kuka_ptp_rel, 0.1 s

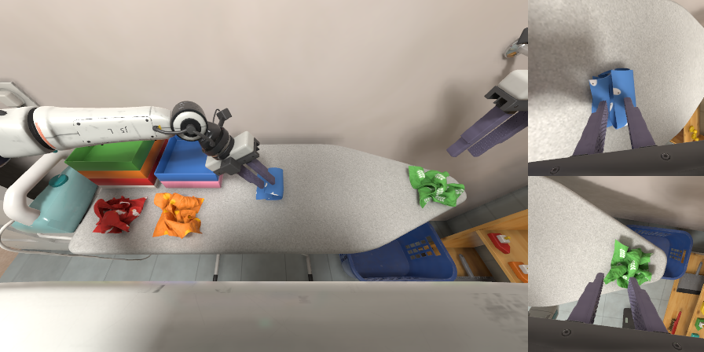R joints 116 75 -105 93 -83 100 -164, 427 -469 1044, 0 0 -100, 1 -100 0, 40. L joints 85 38 -99 107 -83 48 -116, 423 -5 915, 0 -57 -82, 0 -82 57, 28. Torso joints 385. Base. Head 0 55. Camera 142 0 1343, 57 0 -82, 0 -100 0

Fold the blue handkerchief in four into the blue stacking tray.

L: PTP_REL {A1 0.21, A2 0.17, A3 0.10, A4 0.26, A5 0.12, A6 0.17, A7 0.12}
